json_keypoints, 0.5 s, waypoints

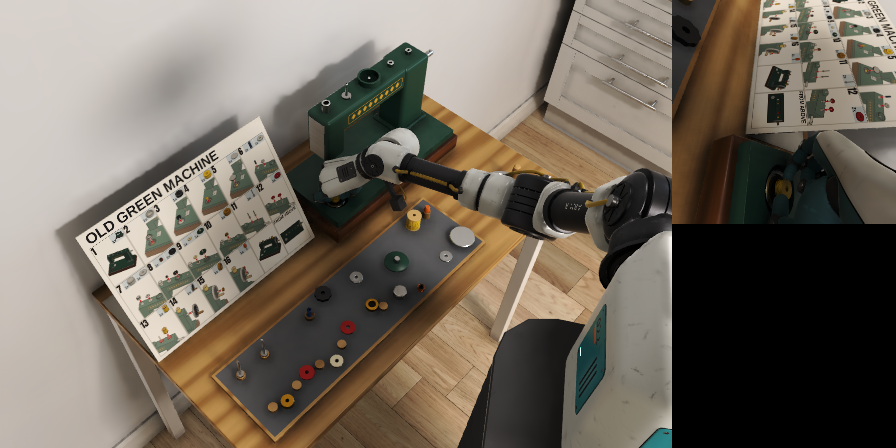R 495 -538 59, 21 -31 -92, 87 50 3, 7, tips 18 31 107, 18 62 108, 6 44 68, -10 42 60, -22 41 54. Base. Camera 261 391 1222, 15 -59 -80, -97 -24 0
{"arm": {"points": [469.4, -500.2, 169.9, 483.3, -544.7, 58.5, 506.7, -531.3, 59.4], "thumb": [17.7, 30.8, 106.7], "index": [18.1, 61.7, 107.9], "middle": [6.5, 43.8, 67.8], "ring": [-9.8, 41.8, 59.7], "little": [-21.8, 40.8, 54.1]}, "base": [0.0, 0.0, 0.000]}

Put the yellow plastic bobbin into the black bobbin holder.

{"arm": {"points": [469.8, -501.1, 180.3, 479.1, -547.2, 68.4, 510.9, -528.8, 69.5], "thumb": [16.7, 24.5, 106.3], "index": [16.9, 68.6, 108.3], "middle": [6.5, 43.8, 71.8], "ring": [-9.8, 39.8, 62.7], "little": [-21.8, 40.8, 56.1]}, "base": [-0.2, 0.1, 0.000]}
